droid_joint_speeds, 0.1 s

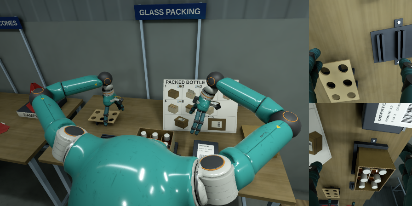R joints 84 60 -58 103 109 -85 -135, 428 -109 1042, -10 34 -94, -96 -29 0, 126, tips 0 -75 145, 12 74 147, -12 74 147. L joints 75 82 -62 106 -84 88 -146, 433 340 982, 0 0 -100, -99 12 0, 126, tips 0 75 146, 12 -74 146, -12 -74 146. Torso joints 485. Base. Camera -331 -223 1681, 76 31 -57, 33 -94 -6

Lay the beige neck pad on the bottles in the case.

[-0.08, -0.11, 0.03, -0.20, 0.09, -0.11, -0.52, 0.00, 0.000, 0.000, 0.000, 0.000, 0.000, 0.000, 0.000, 0.000, 0.000, -0.02, -0.08, -0.04, -0.49, -0.04, 0.07, -0.21, 0.00, 0.000, 0.000, 0.000, 0.000, 0.000, 0.000, 0.000, 0.000, 0.000, 0.000, 0.000, 0.000, 0.00]
